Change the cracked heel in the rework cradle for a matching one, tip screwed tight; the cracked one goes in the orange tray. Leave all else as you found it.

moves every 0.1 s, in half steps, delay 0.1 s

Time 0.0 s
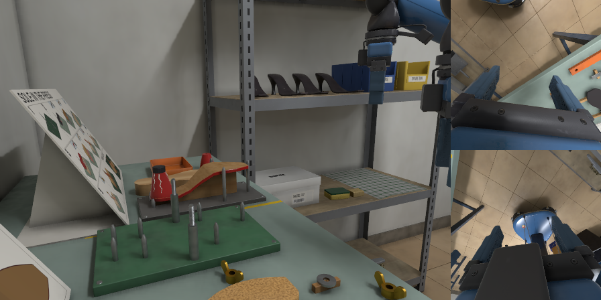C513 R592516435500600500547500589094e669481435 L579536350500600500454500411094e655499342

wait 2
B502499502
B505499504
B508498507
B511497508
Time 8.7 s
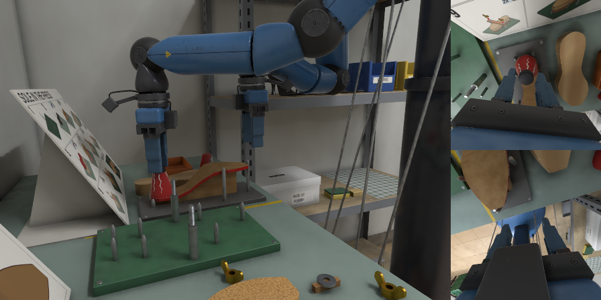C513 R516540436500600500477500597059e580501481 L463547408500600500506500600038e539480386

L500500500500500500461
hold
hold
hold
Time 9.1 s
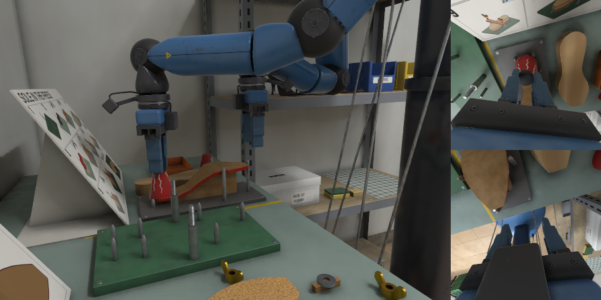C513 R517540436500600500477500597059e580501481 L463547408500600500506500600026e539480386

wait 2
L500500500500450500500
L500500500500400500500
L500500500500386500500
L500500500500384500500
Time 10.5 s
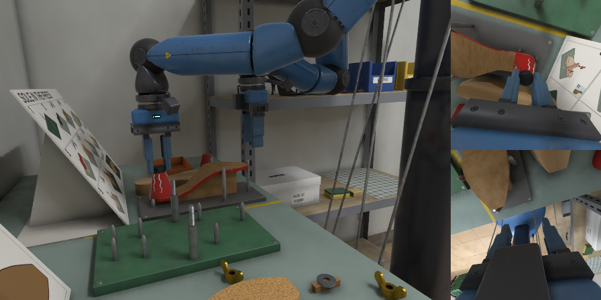C513 R517540436500600500477500597059e580501481 L463547408500600500414500449026e539480385

L498500501500384500500
L500500500501384502500
L502500499500382500500
L500498500500382500500
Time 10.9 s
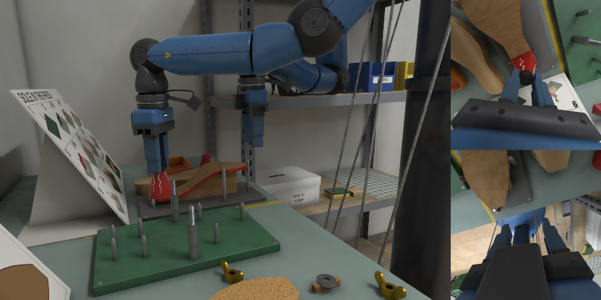C513 R516540436500600500477500597059e580501481 L463547408500600500475500403026e540480385

L500498500500384500500
L500498500500384500500
L500498500500384500500
L500498500499384498500
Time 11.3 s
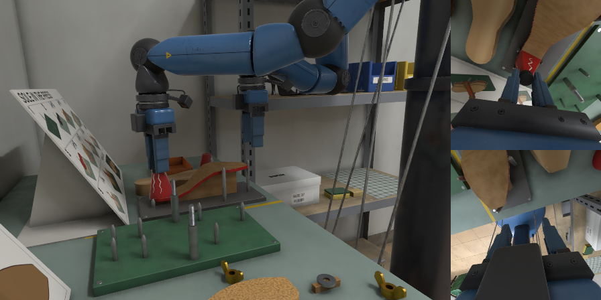C513 R516540436500600500477500597059e580501481 L463547408500600500569500428026e540480385

L502498499499384498500
L502498499500382500500
L502498499500384500500
R502498499 L500498500500384500500
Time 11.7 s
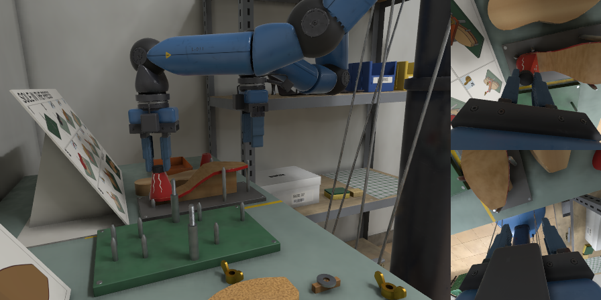C513 R516540436500600500477500597059e580501481 L463547408500600500600500509026e540480385

L500498500500384500500
L500498500500392500510
L501498502500432500500
R500500500
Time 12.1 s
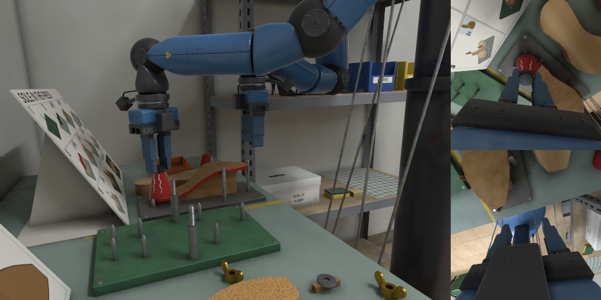C513 R517540436500600500477500597059e580501481 L463547408500600500565500576026e540480385

hold
L502500499
hold
hold
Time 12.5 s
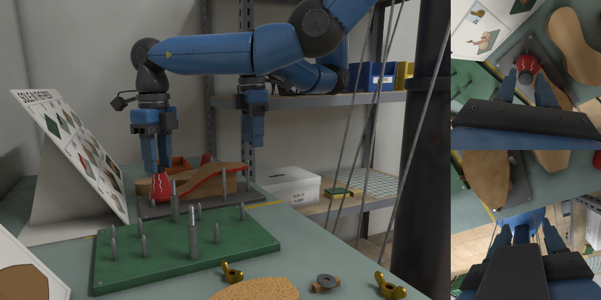C513 R517540436500600500477500597059e580501481 L463547408500600500549500587036e540480386

hold
L500500500500548500500
L500498500500598500500
L500498500500616500500
L500500500500616500500
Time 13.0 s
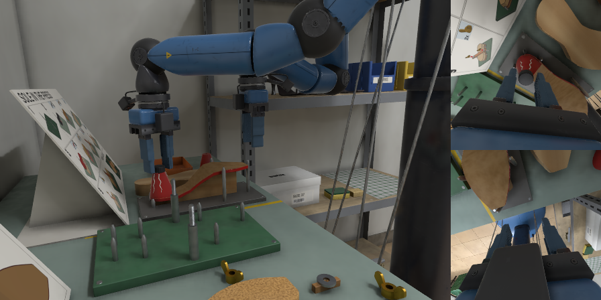C513 R517540436500600500477500597059e580501481 L463547408500600500570500572036e540480385

L500500500500616500500
L500498500500616500500
L500498500500616500500
L500500500500616500500
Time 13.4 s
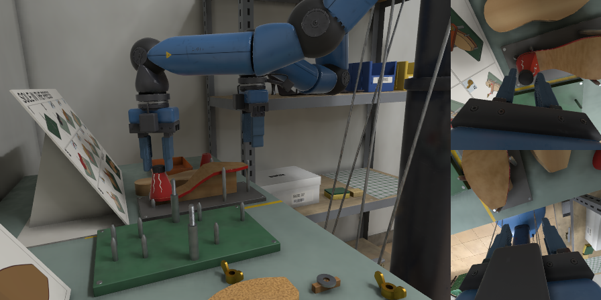C513 R517540436500600500477500597059e580501481 L463547408500600500598500479036e540480385

L500500500500616500500
L500500500500616500500
L502500499500616500500
L502500499500616500500
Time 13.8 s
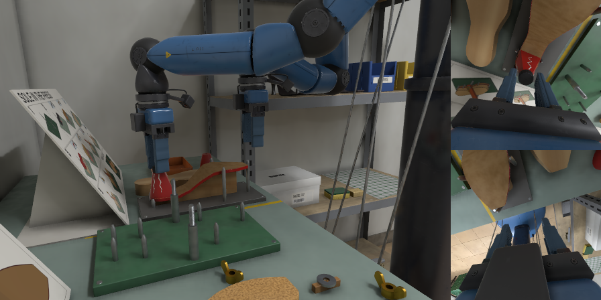C513 R517540436500600500477500597059e580501481 L463547408500600500545500411036e539480385

L500500500500616500500
L500498500500618500500
L500498500500618500500
L501500502500616500500
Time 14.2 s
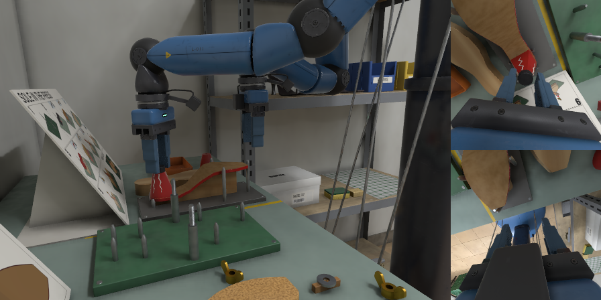C513 R517540436500600500477500597059e580501481 L463547408500600500469500405036e539480385

L501500502500616500500
L500500500500616500500
L500498500500616500500
L500498500501616502500
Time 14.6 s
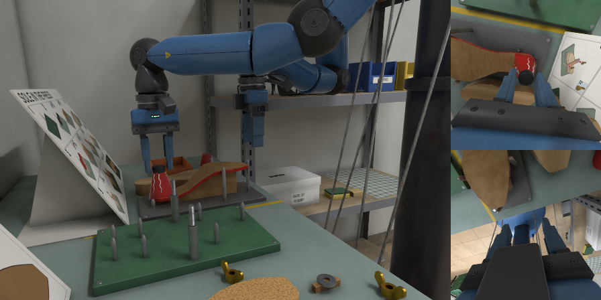C513 R517540436500600500477500597059e580501481 L463547408500600500403500477036e539480386

L500500500501616502500
L502500499500616500500
L500500500500616500500
L500500500500616500500
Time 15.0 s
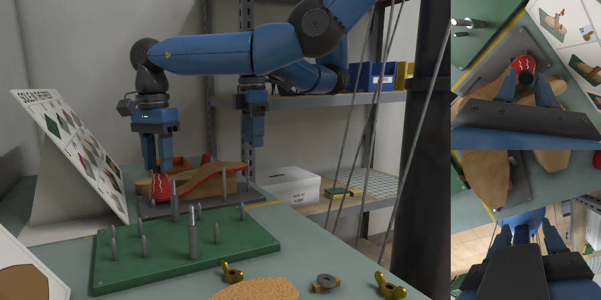C513 R517540436500600500477500597059e580501481 L463547408500600500421500561036e539480385

L500498500500616500500
L500498500500608500464
L500500500501568502500
hold
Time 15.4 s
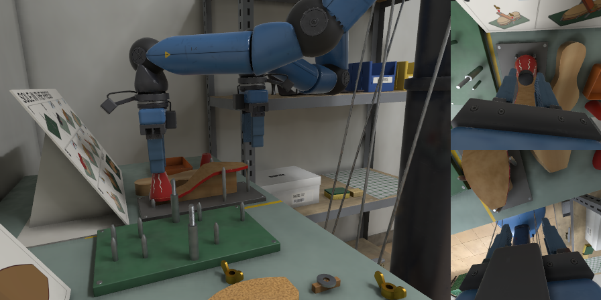C513 R517540436500600500477500597059e580501481 L463547408501600500486500599036e539480386

L502500499500502500500
hold
hold
L500500500500492500500
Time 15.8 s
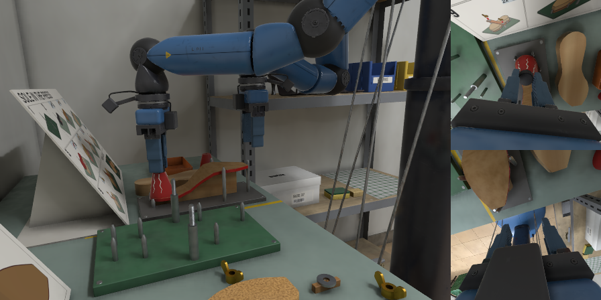C513 R517540436500600500477500597059e580501481 L463547408500600500506500600026e539480385

L500500500500450500500
L500498500500406500500
L500498500500388500500
L500500500500384500500
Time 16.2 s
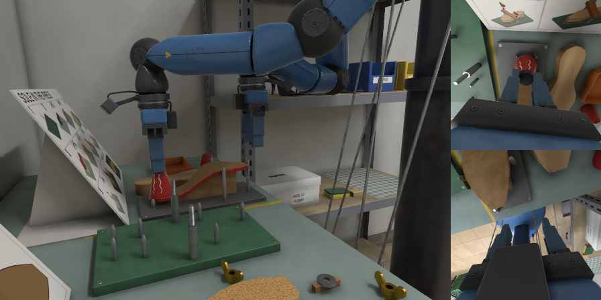C513 R517540436500600500477500597059e580501481 L463547408500600500469500595026e539480385

L500498500500384500500
L500498500500384500500
L500500500500384500500
L501500502500384500500
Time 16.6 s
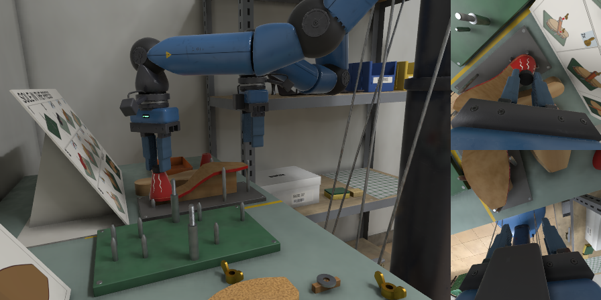C513 R517540436500600500477500597059e580501481 L463547408500600500406500535026e540480385

L501498502500384500500
L501498502500384500500
L500498500500382500500
L500498500500382500500
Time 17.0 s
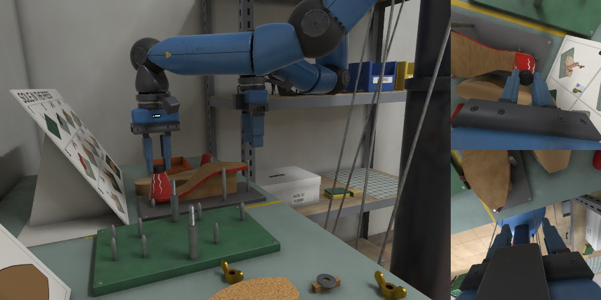C513 R516540435500600500477500597059e580501480 L463547408500600500409500459026e540480386

L500498500500384500500
L500498500500384500500
L500498500500384500500
L500498500500384500500
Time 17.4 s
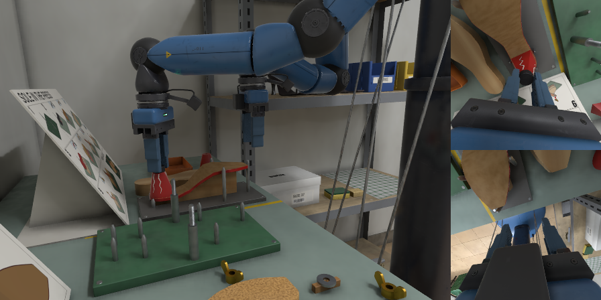C513 R517540436500600500477500597059e580501481 L463547408500600500476500403026e539480386

L502498499500384500500
L502498499500384500500
L500500500500382500500
L500500500500382500500
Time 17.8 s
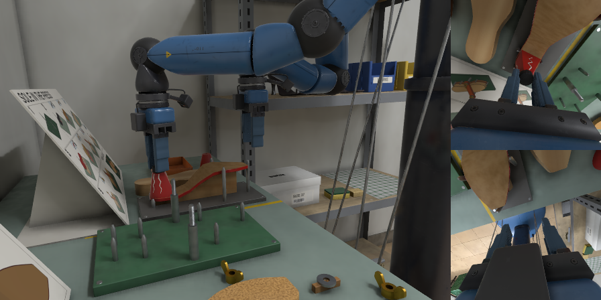C513 R517540436500600500477500597059e580501481 L463547408500600500569500428026e540480386

L500498500500384500500
L500498500500384500500
L500498500500384500500
L500498500500384500500
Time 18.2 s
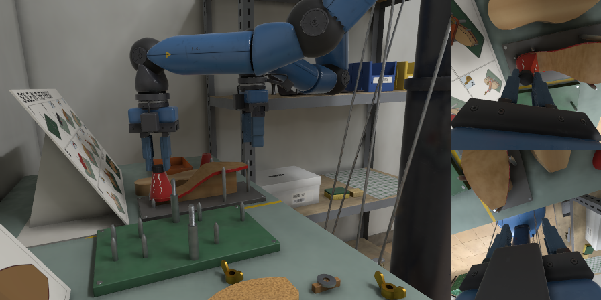C513 R517540436500600500477500597059e580501481 L463547408500600500600500509026e539480386

L500498500500384500500
L500498500500390500510
L500498500500432500500
L503498501500478500500
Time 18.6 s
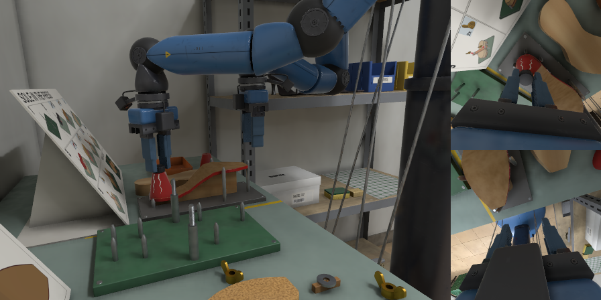C513 R517540436500600500477500597059e580501481 L463547408500600500557500582026e539480386

hold
hold
L500500500
hold
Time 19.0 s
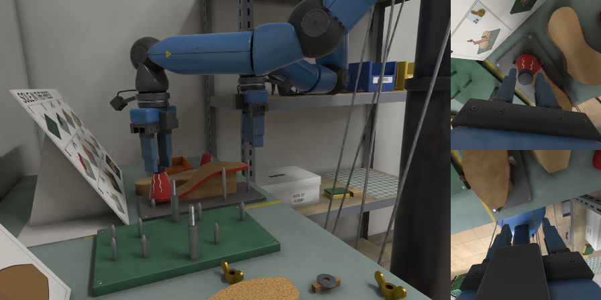C513 R517540436500600500477500597059e580501481 L463546408500600500548500588036e540480386

hold
hold
L500500500500550500500
L500500500500600500500
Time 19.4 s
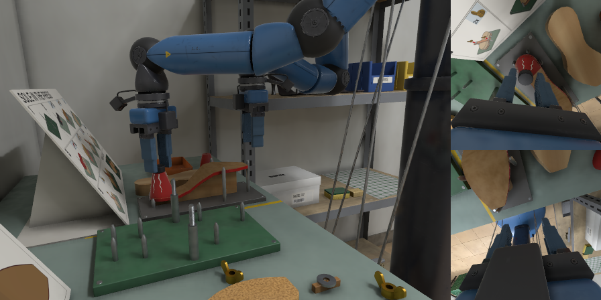C513 R517540436500600500477500597059e580501481 L463547408500600500553500585036e539480386

L500500500500614500500
L500500500500616500500
L500498500500618500500
L502498499500616500500
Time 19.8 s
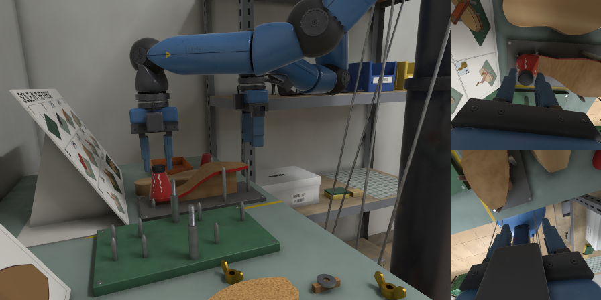C513 R517540436500600500477500597059e580501481 L463547408500600500599500513036e539480386

L502500499500616500500
L500500500500616500500
L500500500500616500500
L500500500500616500500
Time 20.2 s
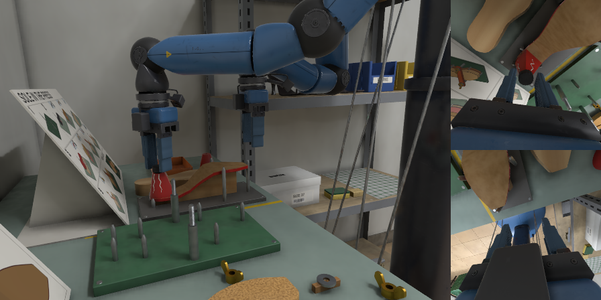C513 R517540436500600500477500597059e580501481 L463547408500600500572500430036e540480386

L500500500500616500500
L500500500500616500500
L502500499500616500500
L502500499500618500500
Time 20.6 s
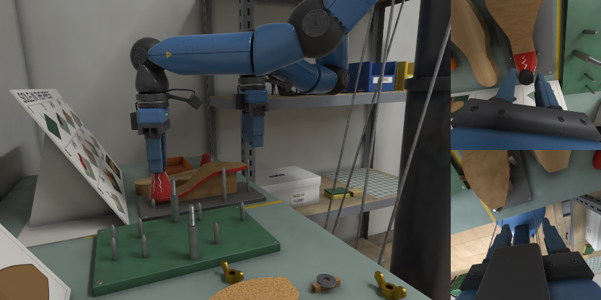C513 R517540436500600500477500597059e580501481 L463547408499600500502500400036e540480385

L500500500500618500500
L500500500500616500500
L501498502500616500500
L501498502500616500500
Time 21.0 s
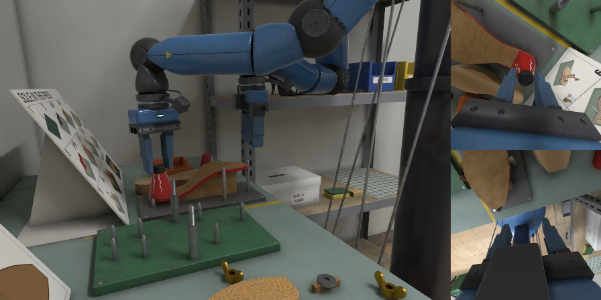C513 R517540436500600500477500597059e580501481 L463547408500600501416500446036e540480385

L500500500498616501500
L500500500498616501500
L500500500500616500500
L500500500500618500500
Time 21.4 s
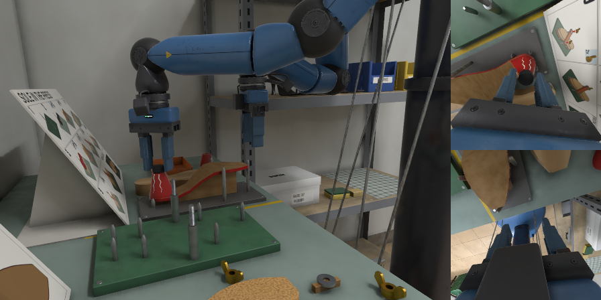C513 R517540436500600500477500597059e580501481 L463547408500600500405500531036e540480386

L500500500500618500500
L500500500500616500500
L500498500500616500500
L502498499500608500464
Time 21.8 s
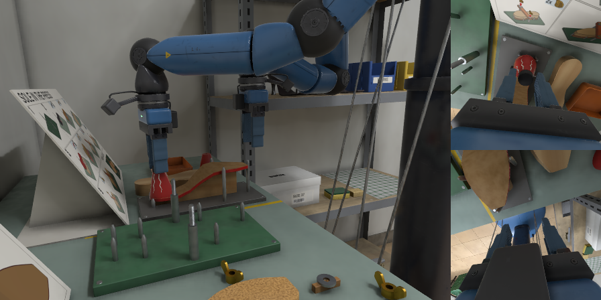C513 R517540436500600500477500597059e580501481 L463547408500600500466500594036e539480386

L500500500500566500500
L500500500500522500500
hold
hold
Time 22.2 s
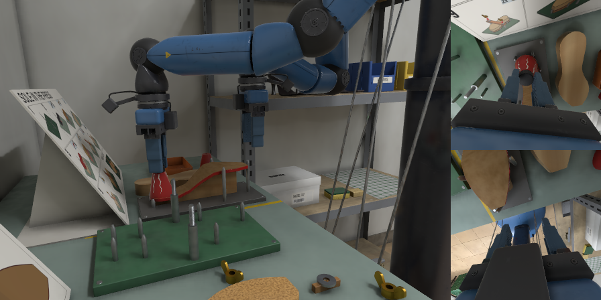C513 R517540436500600500477500597059e580501481 L463547408500600500506500600026e539480386

hold
L500498500500492500500
L500498500500450500500
L500498500500406500500
L500498500500386500500
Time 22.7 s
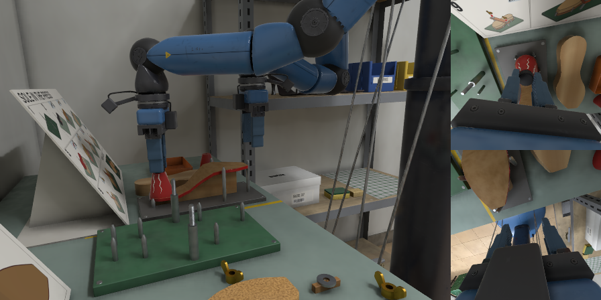C513 R517540436500600500477500597059e580501481 L463547408500600500490500599026e539480386

L503498501500384500500
L503498501500384500500
L500500500500384500500
L500500500500384500500
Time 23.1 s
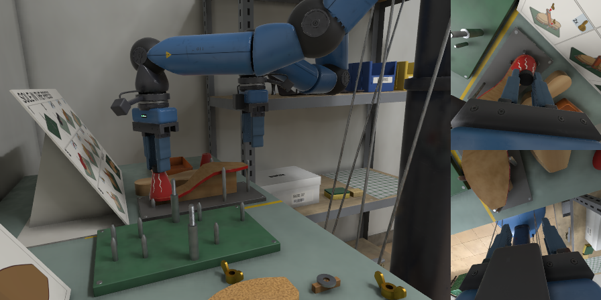C513 R516540436500600500477500597059e580501481 L463547408500600500423500564026e540480385

L500498500500382500500
L500498500500384500500
L500498500500384500500
L500498500500384500500
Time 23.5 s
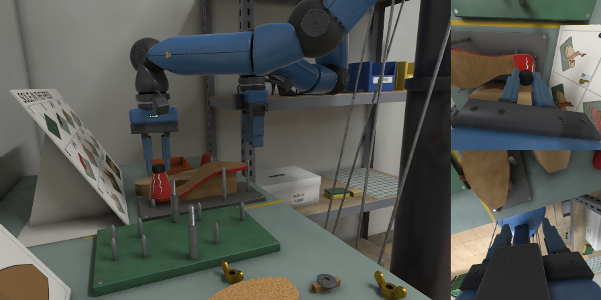C513 R517540436500600500477500597059e580501481 L463547408500600500405500469026e540480385

L500498500500384500500
L500498500500382500500
L500498500500384500500
L500498500500384500500
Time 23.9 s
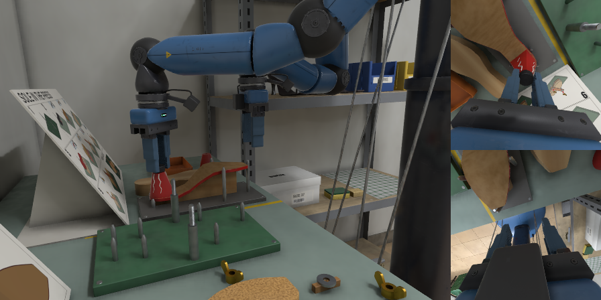C513 R517540436500600500477500597059e580501481 L463547408500600500455500411026e540480385

L500498500500382500500
L500498500500384500500
L502498499500384500500
L502498499500382500500
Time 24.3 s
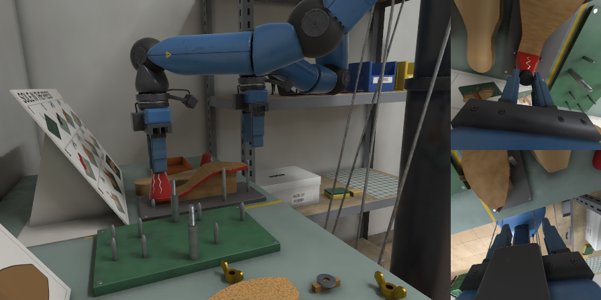C513 R517540436500600500477500597059e580501481 L463547408500600500551500414026e539480386

L500498500500384500500
L500498500500384500500
L500498500500384500500
L500498500500384500500
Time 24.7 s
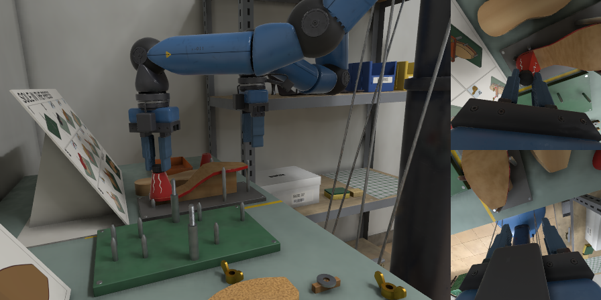C513 R517540436500600500477500597059e580501481 L463547408500600500599500487026e539480386

L500498500500384500500
L500498500500384500500
L502498499500392500510
L502498499500432500500
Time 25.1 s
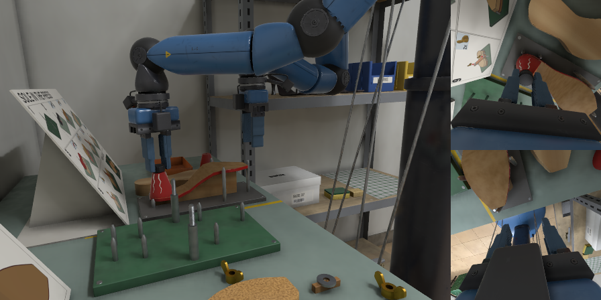C513 R517540436500600500477500597059e580501481 L463547408500600500572500569026e539480386

hold
hold
L501500502500500500500
hold
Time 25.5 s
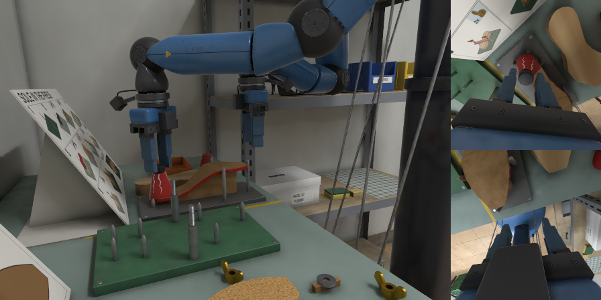C513 R517540436500600500477500597059e580501481 L463546408500600500548500587036e539480386

L500500500
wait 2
L500500500500550500500
L500500500500600500500
L500498500500616500500
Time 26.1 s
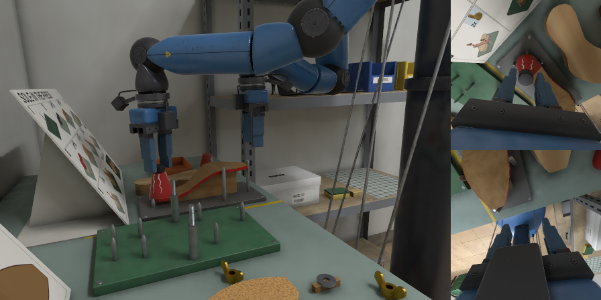C513 R517540436500600500477500597059e580501481 L463547408500600500561500579036e539480386

L500498500500616500500
L502500499500616500500
L502500499500616500500
L500500500500616500500
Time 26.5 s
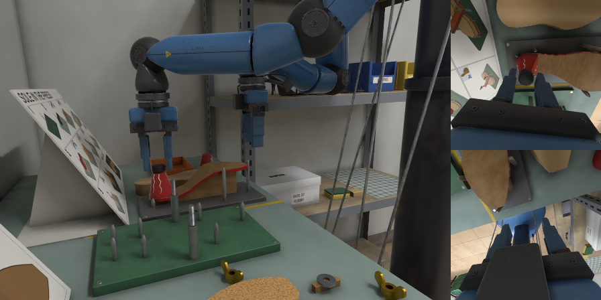C513 R517540436500600500477500597059e580501481 L463546408500600500600500502036e540480386

L500500500500616500500
L501500502500616500500
L501500502500616500500
L500498500500618500500
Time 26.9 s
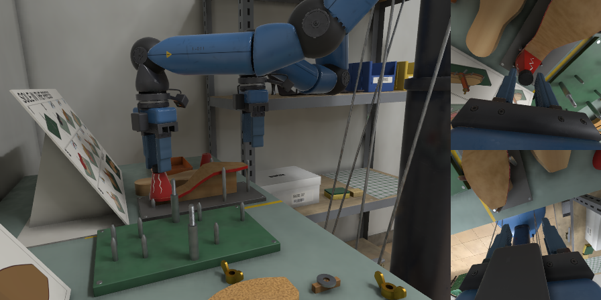C513 R517540436500600500477500597059e580501481 L463547408500600500572500431036e540480385

L500498500500618500500
L500500500500616500500
L500500500500616500500
L500498500500616500500
